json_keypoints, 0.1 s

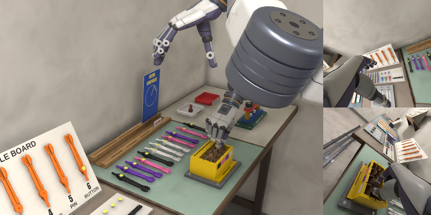R 425 -270 75, 7 9 -99, 45 89 11, 0, tips 15 38 125, 16 56 126, 6 44 65, -10 43 57, -22 41 52. L 523 20 432, 0 0 -100, -100 0 0, 96, tips 15 12 123, 21 -106 124, 4 -106 125, -13 -107 122, -28 -104 102. Base. Camera 444 787 643, 15 -91 -39, -98 -18 4
{"right": {"points": [416.4, -280.8, 194.2, 420.5, -278.9, 73.9, 429.6, -261.2, 76.1], "thumb": [14.9, 37.7, 124.5], "index": [16.0, 56.0, 125.9], "middle": [6.5, 44.2, 64.5], "ring": [-9.7, 42.6, 57.4], "little": [-21.9, 41.3, 52.4]}, "left": {"points": [522.9, 19.9, 552.3, 464.7, 19.7, 432.4, 580.7, 19.9, 432.2], "thumb": [15.0, 12.0, 123.1], "index": [21.1, -105.6, 124.2], "middle": [4.0, -106.2, 125.3], "ring": [-12.6, -106.9, 121.5], "little": [-28.2, -104.3, 102.2]}, "base": [0.0, 0.0, 0.000]}

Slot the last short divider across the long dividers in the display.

{"right": {"points": [416.7, -280.8, 194.5, 418.6, -283.4, 73.6, 432.4, -256.3, 77.1], "thumb": [14.9, 29.0, 124.1], "index": [15.2, 65.2, 125.2], "middle": [6.5, 43.7, 69.2], "ring": [-9.7, 42.5, 61.0], "little": [-21.4, 39.8, 55.1]}, "left": {"points": [522.7, 20.0, 552.4, 464.5, 19.8, 432.5, 580.5, 19.9, 432.4]}, "base": [0.1, 0.2, 0.000]}
